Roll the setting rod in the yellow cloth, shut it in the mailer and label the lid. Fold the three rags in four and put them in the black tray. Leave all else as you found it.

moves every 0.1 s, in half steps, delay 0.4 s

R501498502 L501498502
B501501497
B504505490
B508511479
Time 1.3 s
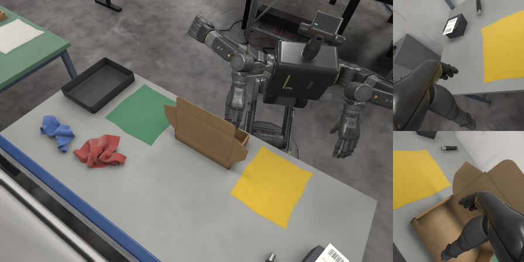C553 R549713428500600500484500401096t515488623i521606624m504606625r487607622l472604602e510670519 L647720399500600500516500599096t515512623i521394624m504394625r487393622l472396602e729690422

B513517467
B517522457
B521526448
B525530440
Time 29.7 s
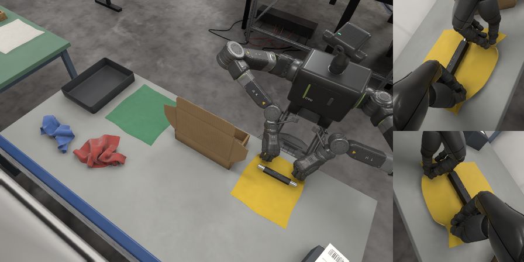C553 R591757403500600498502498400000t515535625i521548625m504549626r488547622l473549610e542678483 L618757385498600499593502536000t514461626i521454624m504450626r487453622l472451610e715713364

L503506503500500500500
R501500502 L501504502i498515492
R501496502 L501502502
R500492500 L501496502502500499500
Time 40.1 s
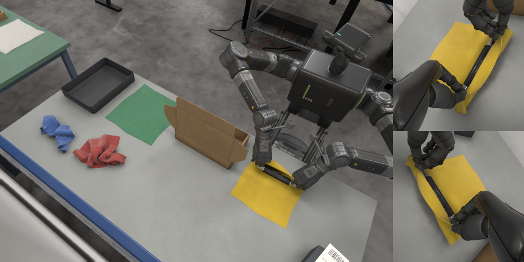C553 R580747393512598517495517402000t514539625i522550626m503550626r487547622l472549609e545675480 L612748372512598518589482543000t513460625i521455624m508449627r487453622l472451610e706707364

R488504486498502501500e494524490 L490502482507500496500
R488504486e495520491 L491502484507500496500
R488504486498502501500e494524492 L491504484506500495500
R490502485e495524488 L492504481505500496500
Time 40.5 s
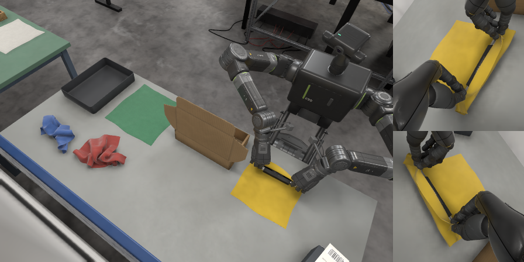C553 R578748391511598517493518402000t514539625i522550626m503550626r487547622l472549609e544677478 L611748369514597520588479542000t513460625i521455624m508449627r487453622l472451610e704707364

R488508486498502501500e493526488 L493506482506500495500
R490502485e497524490 L493504482505500496500
R491506486498502501500e495530488 L494508484505500496500
R491506489e495528491 L494508487505500496500
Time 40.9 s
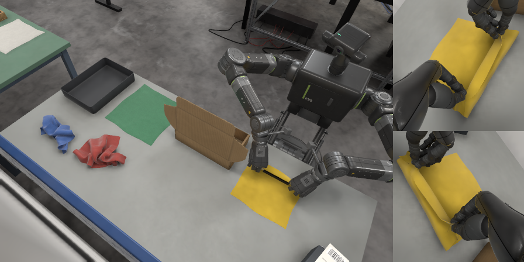C553 R575749388511598516492517402000t514539625i522550626m503550626r487547622l472549609e543681476 L609749365517595525588474541000t513460625i521455624m508449627r487453622l472451610e700707364

R494502492498500501500e496520495 L494504490503500497500
R497500497 L499502496
hold
hold
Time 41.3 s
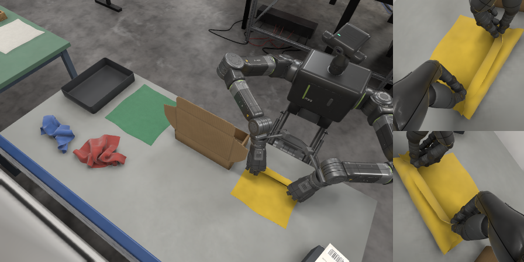C553 R573751384510598515491516402000t514539625i522550626m503550626r487547622l472549609e542687474 L607751362520593530587469539000t514460625i521455624m508449627r487453622l472451610e697708364

hold
R500500503 L503500500
R500504503 L503504500
R503510503 L501508502
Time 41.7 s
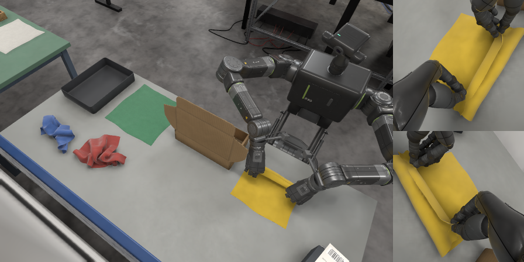C553 R572751383510598514491515402000t514539625i522550626m503550626r487547622l472549609e541690474 L606751360521593531586467539000t514460625i521454624m508449627r487453622l472451610e695709364

R503512503 L501510502
R503512503 L503512500
R501512502 L503512500
R501510502 L503512500
